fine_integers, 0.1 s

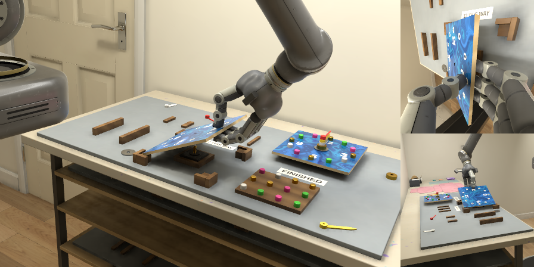R 538 -149 123, -6 66 -75, 7 -75 -66, 3, tips 0 -13 173, 30 13 178, 0 14 178, -30 15 178. Base. Camera -285 -695 487, 75 56 -36, 61 -79 6
53849,-14870,12269,-24199,-1167,384,316,0,-1265,17300,3034,1303,17766,0,1381,17782,-3034,1450,17761,0,0,0

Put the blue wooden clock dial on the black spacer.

53916,-15117,11391,-23691,-1171,329,0,0,-862,17208,3034,887,17585,0,1068,17657,-3034,1004,17569,0,0,0
